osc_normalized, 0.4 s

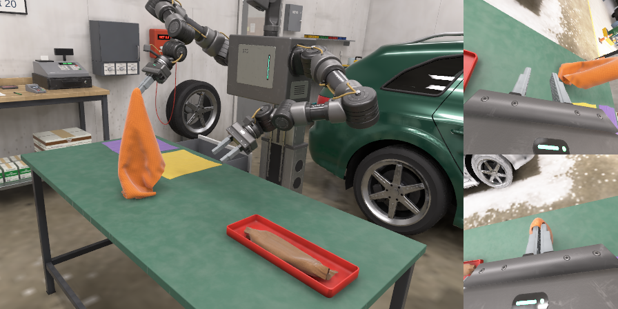R 614 -119 1182, 74 1 -67, 2 -100 0, 3. L 515 227 1006, 77 -27 -57, -5 -93 37, 40. Base. Camera 1283 1091 1389, -66 -69 -31, -73 68 5

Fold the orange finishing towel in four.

[0.011, -0.229, -0.240, 0.000, 0.000, 0.000, 0.89, 0.008, -0.091, -0.012, -0.163, 0.219, 0.320, 0.28, 0.000, 0.000, 0.000]
